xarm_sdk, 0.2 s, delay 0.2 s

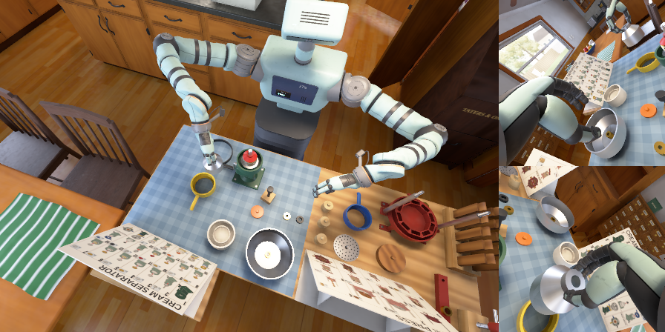R 524 -203 263, 0 0 -100, 86 51 0, 27, tips 13 17 104, 21 58 105, 5 57 105. L 538 200 300, 20 -28 -94, -55 76 -34, 39, tips 12 -14 104, 21 -65 105, 6 -65 105. Base. Camera 870 41 970, -45 -13 -88, -33 94 3
right.set_servo_cartesian([523.7, -203.0, 263.3, 179.9, 0.4, 120.5])
right.set_gripper_position(289)
right.move_thumb(13.0, 17.4, 104.4)
right.move_index(20.6, 57.8, 105.4)
right.move_middle(5.4, 57.0, 105.3)
left.set_servo_cartesian([538.4, 199.7, 300.2, -160.1, 0.0, -144.0])
left.set_gripper_position(408)
left.move_thumb(12.5, -13.5, 104.3)
left.move_index(20.7, -65.0, 104.8)
left.move_middle(5.7, -64.6, 104.7)
base.move(0.0, 0.0, 0.0)

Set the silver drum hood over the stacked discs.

right.set_servo_cartesian([468.7, -135.5, 315.6, 180.0, 0.1, 137.8])
right.set_gripper_position(136)
right.move_thumb(13.8, 34.4, 100.2)
right.move_index(19.2, 50.1, 103.4)
right.move_middle(5.2, 47.8, 102.2)
left.set_servo_cartesian([538.3, 199.5, 300.4, -160.1, 0.0, -144.0])
left.set_gripper_position(414)
left.move_thumb(12.6, -13.5, 103.9)
